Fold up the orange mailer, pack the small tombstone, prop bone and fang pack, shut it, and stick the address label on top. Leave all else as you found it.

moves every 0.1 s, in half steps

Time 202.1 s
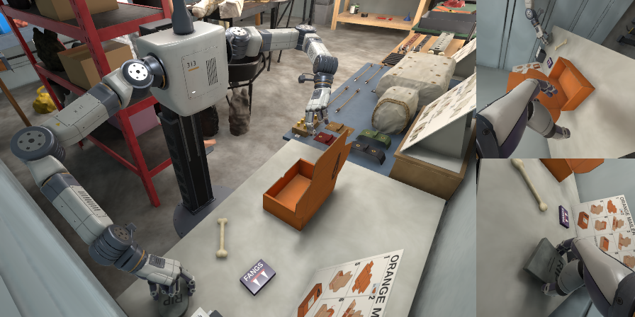C540 R447683330506594466598500518075t516504625i523595626m506594626r490540560l479539554e367602387 L570643461531591471569500573080t515501625i524406626m506405625r490460566l479461559e571596571

R500472500t499516500i500492501r500501497l500501498
hold
hold
R500500500t500516499m500491499r500501498l500501499
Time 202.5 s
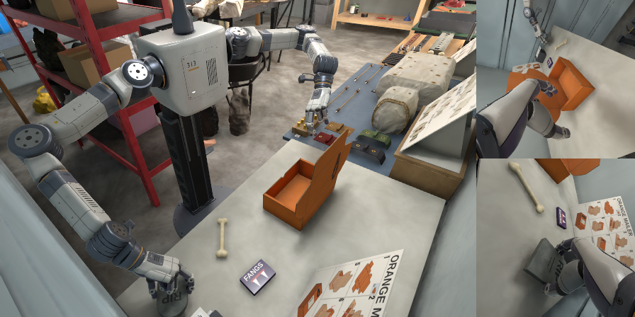C540 R447680330506594466598500518075t514504625i523594626m506594626r490541558l479540552e366600387 L570643461531591471569500573080t515501625i524406626m506405625r490460566l479461559e571596571

hold
hold
Rr499502499l500501499
R500500502
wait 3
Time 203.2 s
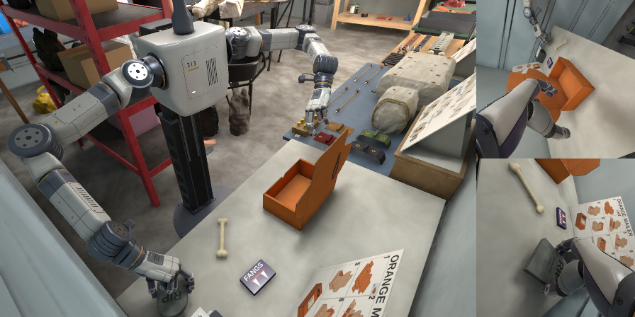C540 R447680330506594466598500518075t514504624i523594626m506594625r490543556l478542551e366600387 L570643461531591471569500573080t515501625i524406626m506405625r490460566l479461559e571596571

R500454500
R505412505
R527398521500496498500
R550426545500492500500
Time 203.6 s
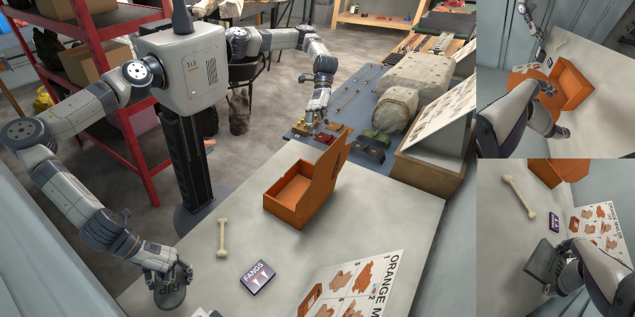C540 R448669331506594466598500519075t514504624i523594626m506594625r490543556l478542551e363595389 L570643460531591471569500573080t515501625i524406626m506405625r490460566l479461559e571596571

R572460561500488500500
R584484568500484500500
R591498573502484500500e532518479
R589500575502484500500e540518475
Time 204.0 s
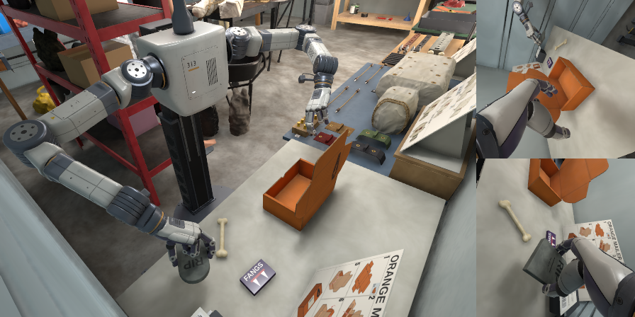C540 R465662345510594467596500529075t514504624i523594626m506594625r490543556l478542551e367597386 L570643461531591471569500573080t515501625i524406626m506405625r490460566l479461559e571596571

R589500575500484500500
R590500577500484500500
R589500575500484500500
R589500575500484500500
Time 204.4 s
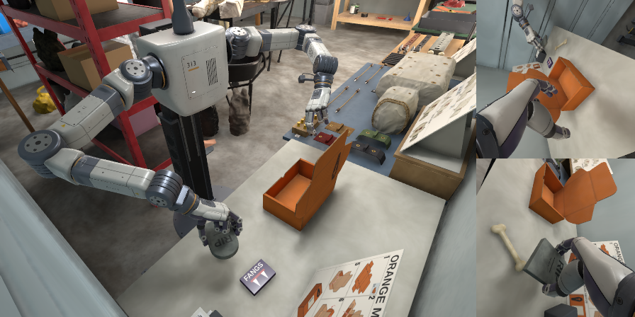C540 R483662360513594468592500539075t514504624i523594626m506594625r490543556l478542551e377602381 L570643461531591471569500573080t515501625i524406626m506405625r490460566l479461559e571596571

R587500574500484500500
R587500574500484498500
R589500575502484498500e577524480
R587500576502484500500
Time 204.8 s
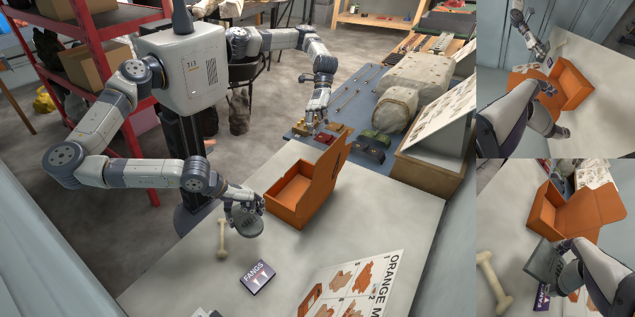C540 R498662374516594470588500548075t514504624i523594626m506594625r490543556l478542551e391609377 L570643461531591471569500573080t515501625i524406626m506405625r490460566l479461559e571596571

R589498575500484500500
R587500574500486500500
R587500576500484500500
R587500576500484500500
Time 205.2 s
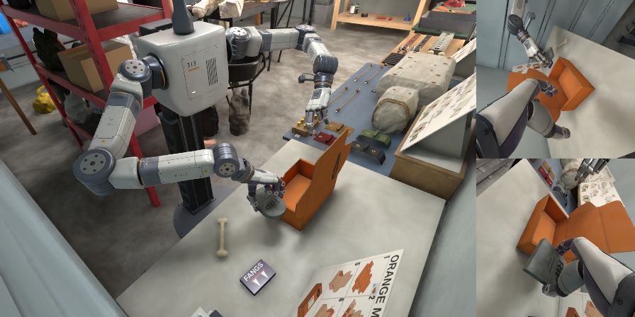C540 R518662391520594473581500558075t514504624i523594626m506594625r490543556l478542551e410614376 L570643461531591471569500573080t515501625i524406626m506405625r490460566l479461559e571596571

R589498575500484498500
R589500575500484498500
R590500577500484498500
R587500576500484500500e601504524
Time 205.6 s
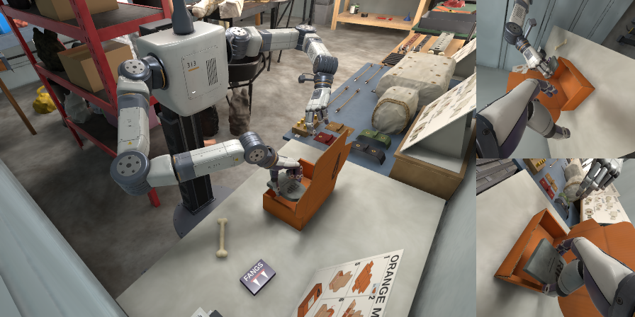C540 R536662407523594475574500567075t514504624i523594626m506594625r490543556l478542551e430618379 L570643461531591471569500573080t515501625i524406626m506405625r490460566l479461559e571596571

R587498576500484500500e600500528
R585504572500486500500e595502535
R568536559500488498500e573518538
R547570541500492498500
